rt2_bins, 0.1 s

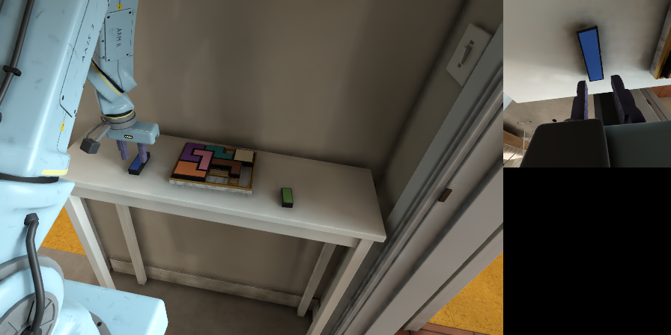R 494 108 899, 0 0 -100, 5 -100 0, 32. Camera -17 -231 1351, 77 7 -64, 16 -98 9

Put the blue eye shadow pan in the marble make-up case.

0 128 128 126 128 128 128 140
